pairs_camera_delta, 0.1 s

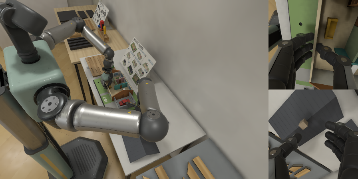R 35 188 968, -7 67 74, 26 -70 66, 49, tips 0 -34 145, 23 32 146, 0 33 147, -23 33 147. L -232 -33 1288, -18 70 69, 88 -20 43, 3, tips 0 13 145, 23 -6 147, 0 -7 146, -23 -7 147. Base. Camera 995, 7 -68 -73

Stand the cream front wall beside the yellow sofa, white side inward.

R: position x=+0 y=+0 z=+0 thumb thumb_x=+0 thumb_y=+0 thumb_z=+0 index index_x=+0 index_y=+0 index_z=+0 middle middle_x=+0 middle_y=+0 middle_z=+0 ring ring_x=+0 ring_y=+0 ring_z=+0 | L: position x=+0 y=+0 z=-1 grip=+3 thumb thumb_x=+0 thumb_y=+3 thumb_z=-1 index index_x=+0 index_y=-3 index_z=-1 middle middle_x=+0 middle_y=-3 middle_z=+0 ring ring_x=+0 ring_y=-3 ring_z=+0 | base forward=+0 left=+0 turn_left=+0.0
